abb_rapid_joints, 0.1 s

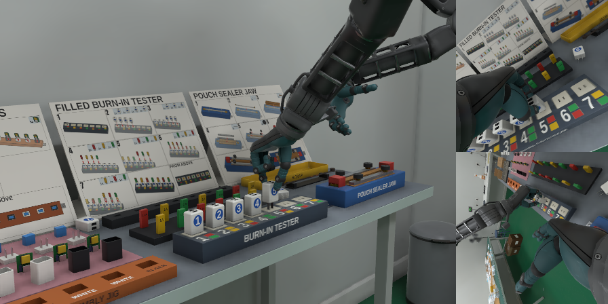R joints -53 16 -16 126 63 -88 18, -13 -20 257, -84 54 2, 38 62 -68, 96, tips 15 -12 123, 21 106 124, 4 106 125, -13 107 122. L joints -66 27 -17 122 -47 -22 57, 98 191 97, 2 -2 -100, -98 20 -2, 6, tips 15 -34 123, 15 -64 125, 6 -45 63, -10 -43 56. Torso joints 594. Base. Camera -470 1259 391, 53 -83 -18, -84 -54 0
T_ROB_R: MoveAbsJ [-52.6,15.7,-16.0,125.8,62.6,-87.8,18.2], vmax, fine, tool0;
T_ROB_R: g_MoveTo 96.0;
T_ROB_R: Set_thumb [14.9,-12.1,123.1];
T_ROB_R: Set_index [21.1,105.7,124.2];
T_ROB_R: Set_middle [3.9,106.4,125.3];
T_ROB_R: Set_ring [-12.5,106.7,121.6];
T_ROB_L: MoveAbsJ [-66.5,26.7,-17.3,122.2,-47.0,-22.1,57.3], vmax, fine, tool0;
T_ROB_L: g_MoveTo 6.2;
T_ROB_L: Set_thumb [14.9,-33.6,123.0];
T_ROB_L: Set_index [15.5,-64.4,124.6];
T_ROB_L: Set_middle [6.4,-45.2,62.7];
T_ROB_L: Set_ring [-10.1,-42.9,55.8];
Set_torso [594.3];
Set_base [0.0,0.0,0.0];

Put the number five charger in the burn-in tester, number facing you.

T_ROB_R: Set_thumb [14.9,-12.0,123.1];
T_ROB_R: Set_index [21.1,105.6,124.2];
T_ROB_R: Set_middle [3.9,106.3,125.3];
T_ROB_R: Set_ring [-12.6,106.7,121.6];
T_ROB_L: MoveAbsJ [-66.1,26.5,-17.3,121.6,-47.0,-21.9,57.3], vmax, fine, tool0;
T_ROB_L: g_MoveTo 0.0;
T_ROB_L: Set_thumb [20.4,-71.6,102.1];
T_ROB_L: Set_index [23.5,-22.4,100.6];
T_ROB_L: Set_middle [6.4,-44.4,63.1];
T_ROB_L: Set_ring [-10.0,-42.1,56.2];
Set_base [-0.1,-0.2,0.0];
